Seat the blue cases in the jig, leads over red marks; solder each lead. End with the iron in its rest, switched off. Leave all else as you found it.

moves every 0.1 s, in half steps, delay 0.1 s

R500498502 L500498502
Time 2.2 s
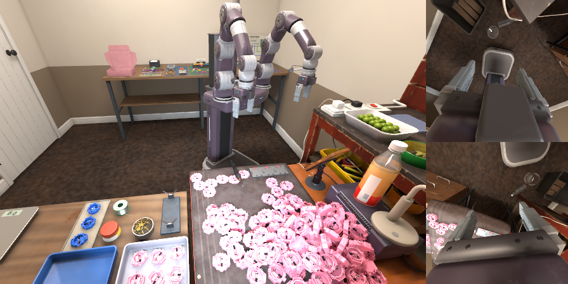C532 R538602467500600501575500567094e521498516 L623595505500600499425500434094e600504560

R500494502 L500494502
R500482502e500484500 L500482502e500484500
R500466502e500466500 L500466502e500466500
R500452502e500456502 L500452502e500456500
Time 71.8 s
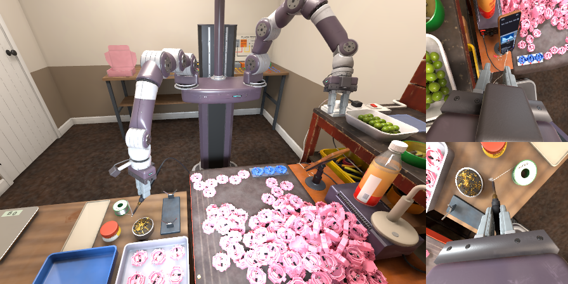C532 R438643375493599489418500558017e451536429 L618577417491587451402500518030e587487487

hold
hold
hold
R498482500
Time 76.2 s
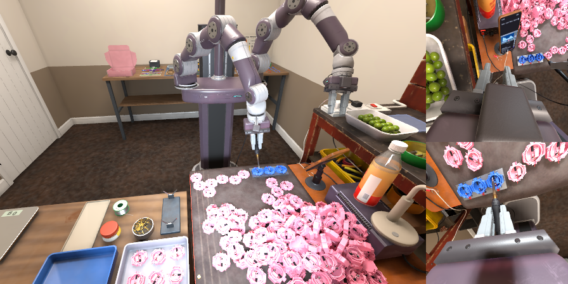C532 R547618417512599503401512500017e509510454 L619577417491587451402500518030e587487487

hold
hold
hold
hold
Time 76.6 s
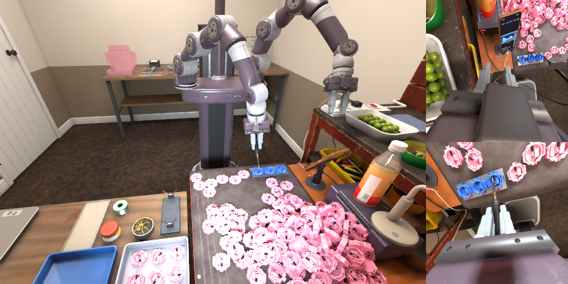C532 R547618417512599503401512500017e509510454 L619577417491587451402500518030e587487487

R496506510
R495512517
R494516523
R495518521
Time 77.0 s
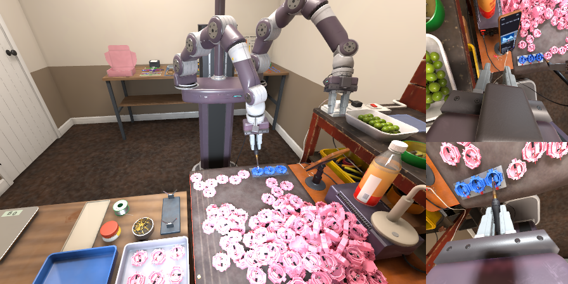C532 R546620420512599503401512500017e509511454 L619577417491587451402500518030e587487487

R497516516
R499510508500500500500
hold
hold
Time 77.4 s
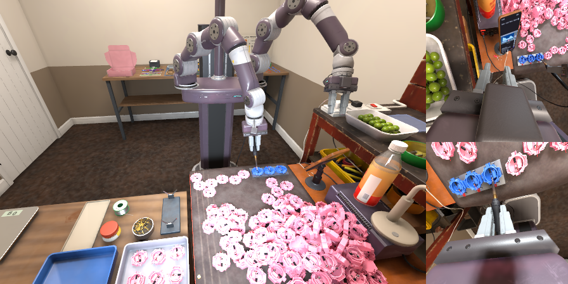C532 R546623422512599502401512500017e510512454 L619577417491587451402500518030e587487487

R497498504
hold
hold
hold
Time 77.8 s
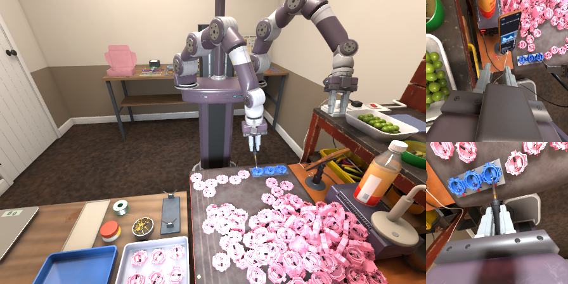C532 R546623422512599502401512500017e510512454 L619577417491587451402500518030e587487487

hold
hold
hold
hold
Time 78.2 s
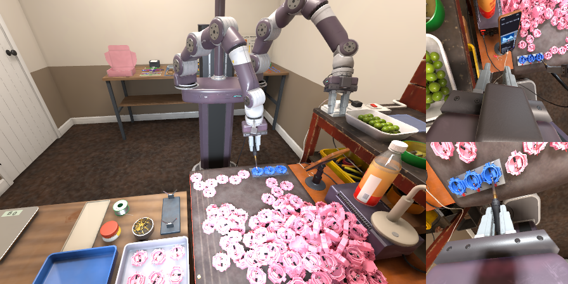C532 R546623422512599502401512500017e510512454 L619577417491587451402500518030e587487487

hold
R500498500
R500498500500500502500
R500500502
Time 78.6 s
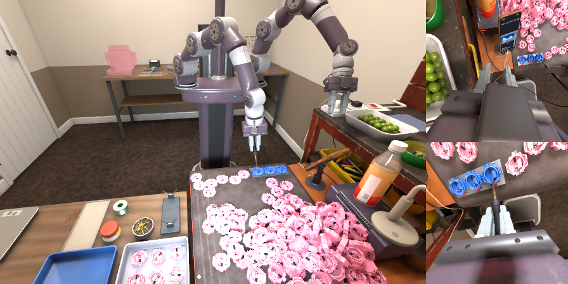C532 R547623422512599502401512500017e511512454 L619577417491587451402500518030e587487487

R500502502
R500504502
hold
hold
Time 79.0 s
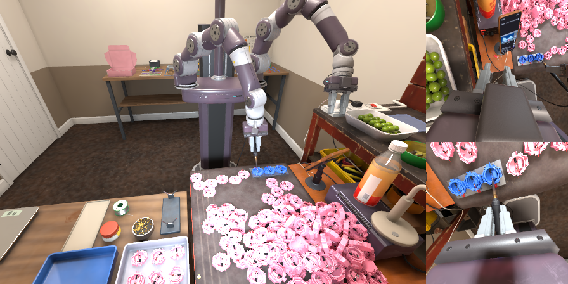C532 R547624422511599502401511500017e511513454 L619577417491587451402500518030e587487487

hold
hold
hold
hold
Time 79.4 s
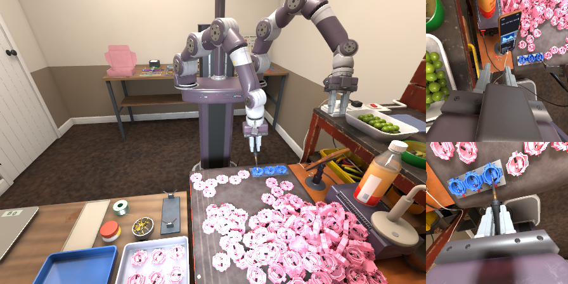C532 R547624422511599502401511500017e511513454 L619577417491587451402500518030e587487487

hold
hold
hold
hold
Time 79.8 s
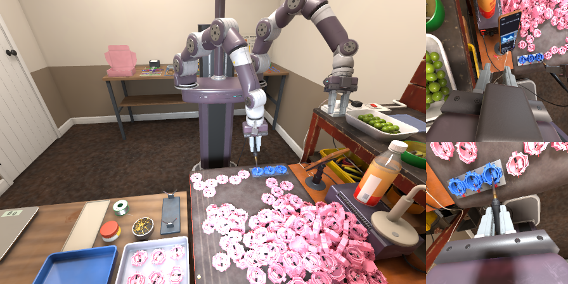C532 R547624422511599502401511500017e511513454 L619577417491587451402500518030e587487487

hold
hold
hold
hold
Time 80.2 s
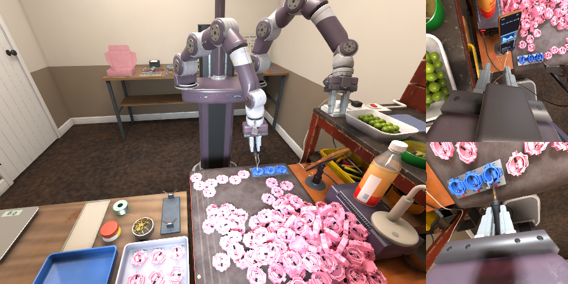C532 R547624422511599502401511500017e511513454 L619577417491587451402500518030e587487487

hold
hold
hold
hold
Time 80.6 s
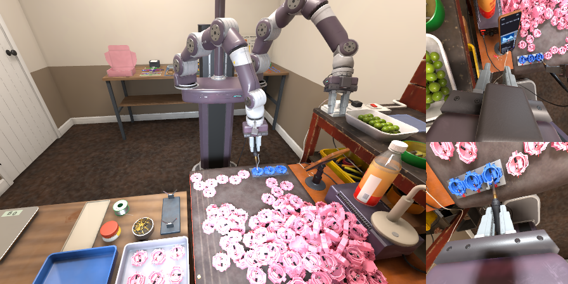C532 R547624422511599502401511500017e511513454 L619577417491587451402500518030e587487487

hold
hold
hold
hold
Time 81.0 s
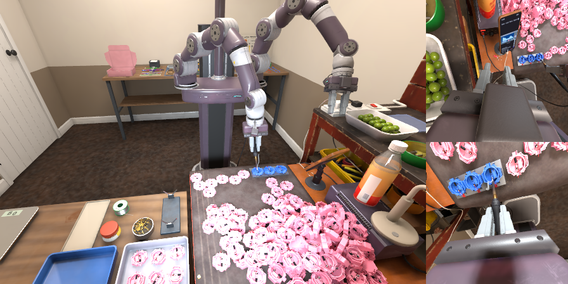C532 R547624422511599502401511500017e511513454 L619577417491587451402500518030e587487487

hold
hold
hold
hold
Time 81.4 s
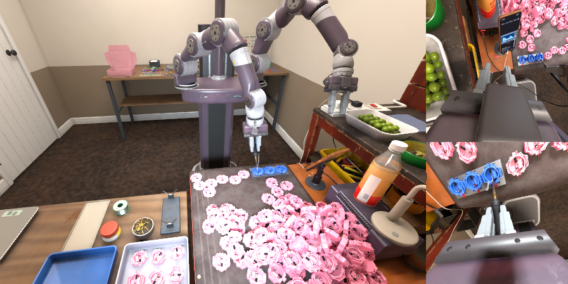C532 R547624422511599502401511500017e511513454 L619577417491587451402500518030e587487487

R503486505
R512474504
R532476505
R547486508
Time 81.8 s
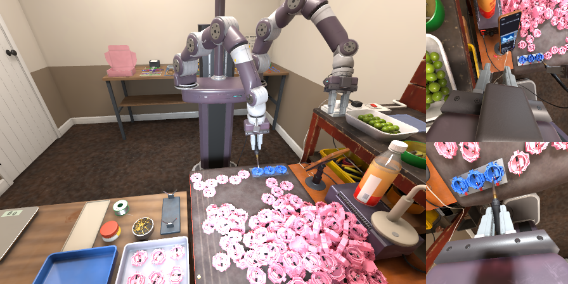C532 R550621422511599502401511500017e512511456 L619577417491587451402500518030e587487487

R551500510
R543506509
R525510506
R508510503
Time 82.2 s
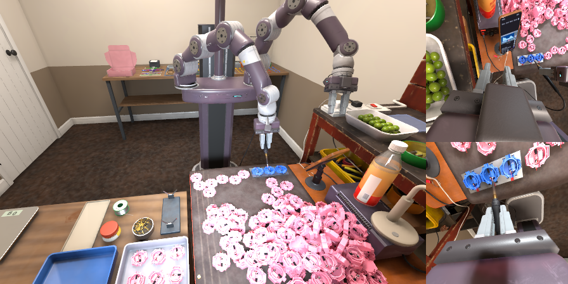C532 R559622423511599502401511500017e517516457 L619577417491587451402500518030e587487487

R500506502
hold
hold
hold
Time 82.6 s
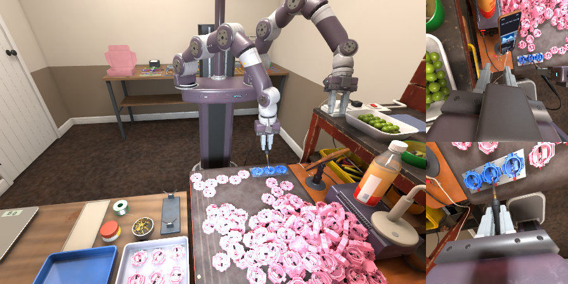C532 R560623424511599502401511500017e517516457 L619577417491587451402500518030e587487487

hold
hold
R496496501
hold
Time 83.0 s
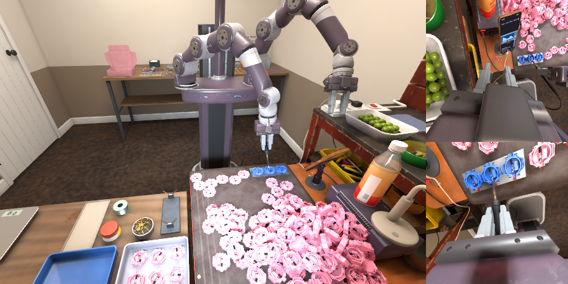C532 R559623424511599502401511500017e517516457 L619577417491587451402500518030e587487487

hold
hold
hold
hold
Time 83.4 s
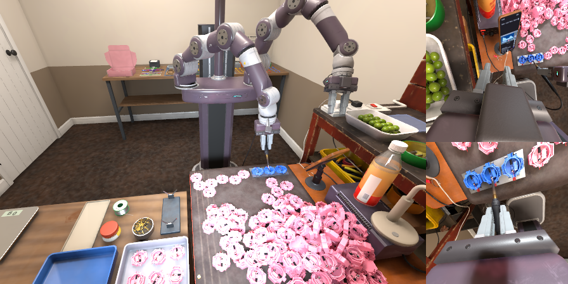C532 R559623424511599502401511500017e517516457 L619577417491587451402500518030e587487487

hold
hold
hold
hold
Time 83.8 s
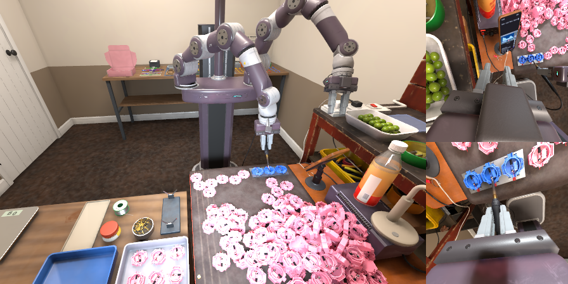C532 R559623424511599502401511500017e517516457 L619577417491587451402500518030e587487487

R498498500502500498500
R500500500
R500502500
R500502502
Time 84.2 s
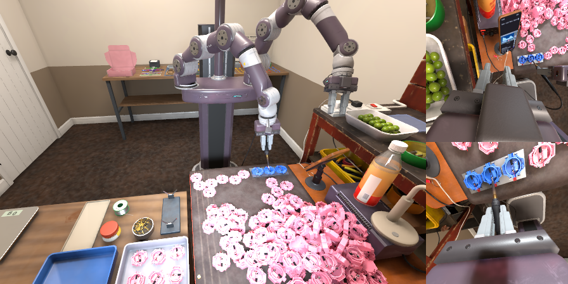C532 R560623423512599503401512500017e517517456 L619577417491587451402500518030e587487487

R497502504
R497502504
hold
hold
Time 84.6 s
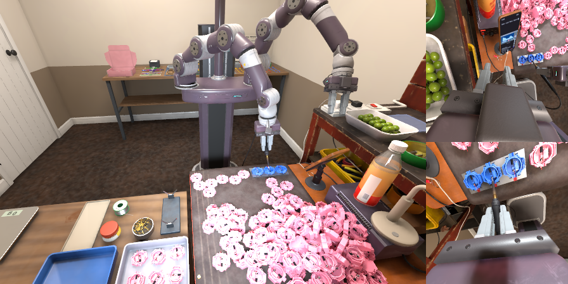C532 R560624423512599503401512500017e517517456 L619577417491587451402500518030e587487487

hold
hold
hold
hold
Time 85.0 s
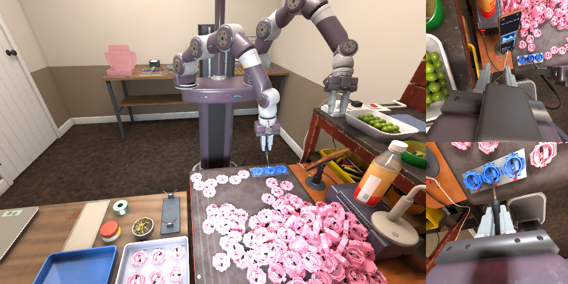C532 R560624423512599503401512500017e517517456 L619577417491587451402500518030e587487487

hold
hold
hold
hold
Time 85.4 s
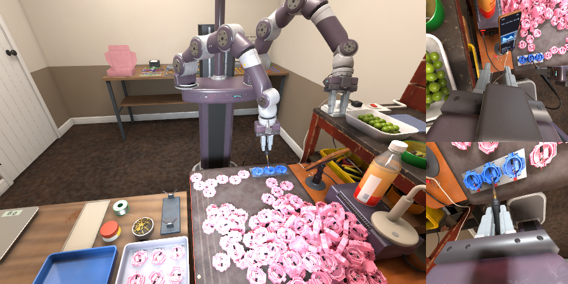C532 R560624423512599503401512500017e517517456 L619577417491587451402500518030e587487487

hold
hold
hold
hold
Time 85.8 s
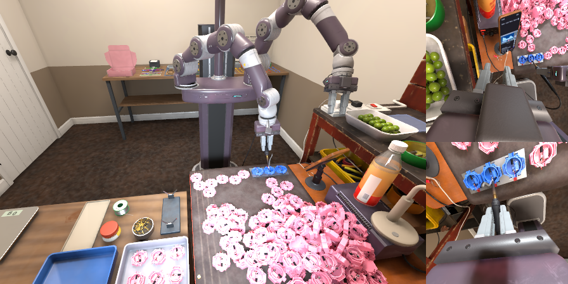C532 R560624423512599503401512500017e517517456 L619577417491587451402500518030e587487487

hold
hold
hold
hold
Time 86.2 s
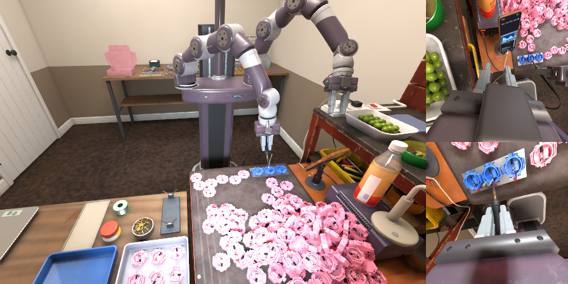C532 R560624423512599503401512500017e517517456 L619577417491587451402500518030e587487487

hold
hold
hold
hold
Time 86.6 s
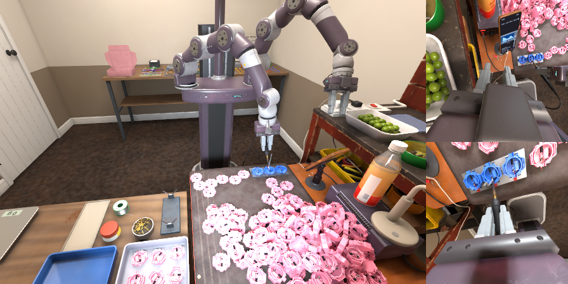C532 R560624423512599503401512500017e517517456 L619577417491587451402500518030e587487487

hold
R494480501
R485464495502502500500
R455462481500508502500
